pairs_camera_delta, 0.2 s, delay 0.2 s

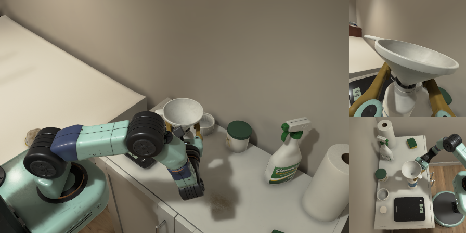R 22 14 860, -8 -70 71, 100 -5 6, 65. Camera 828, 1 -73 -68

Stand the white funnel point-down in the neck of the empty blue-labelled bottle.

position x=+0 y=+11 z=+10
